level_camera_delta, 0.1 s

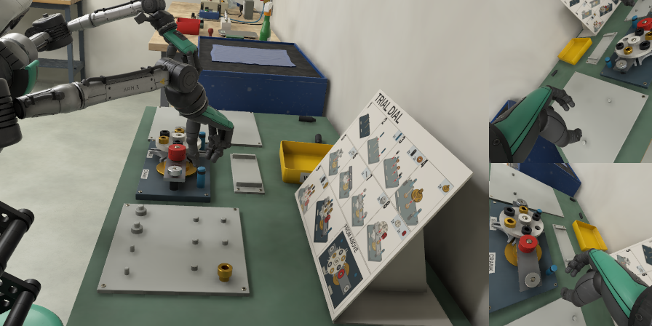R -49 409 949, 0 100 2, 63 -1 77, 29, tips 15 25 125, 23 69 125, 6 69 125, -10 40 65, -22 39 59. L -155 368 1438, 1 100 0, -93 0 37, 45, tips 15 -16 124, 24 -76 125, 6 -76 125, -10 -41 66, -21 -39 60. Base. Camera 505, 3 40 92, 100 -9 0

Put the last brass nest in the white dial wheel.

R512501446500515500500t500499499i500500500m500500500r500500500l500500501 L500500500500500500501t500500500i500500500m500499500r500500500l500500500 B500500500
